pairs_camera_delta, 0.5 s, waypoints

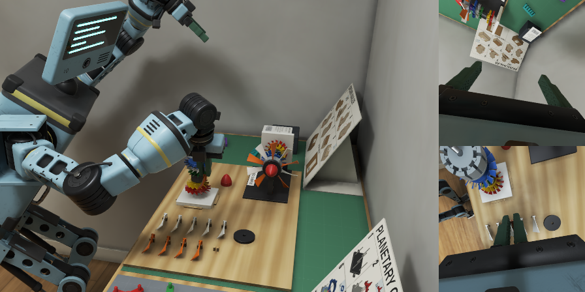R -39 67 1203, 6 73 68, 98 9 -18, 8. L -54 -367 1456, 69 63 35, -11 -39 91, 110. Base. Camera 1503, 2 -92 -39

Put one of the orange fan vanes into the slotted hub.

R: position x=-24 y=-95 z=+60 rotation rx=+0.2 ry=+0.0 rz=+0.0 grip=-8 | L: position x=+0 y=+0 z=+0 | base forward=+0 left=+0 turn_left=+0.0
